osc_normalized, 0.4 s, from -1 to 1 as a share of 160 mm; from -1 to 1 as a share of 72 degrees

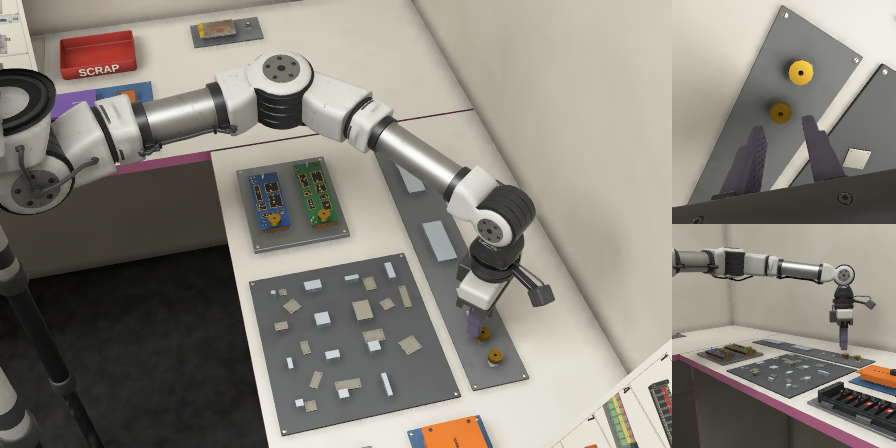R 819 -247 49, -1 0 -100, -79 -61 0, 34. Base. Camera 389 -861 1018, 21 65 -73, 95 -31 0

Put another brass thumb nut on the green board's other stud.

[0.021, -0.024, -0.015, 0.003, -0.001, 0.023, 0.39, 0.000, 0.000, 0.000]
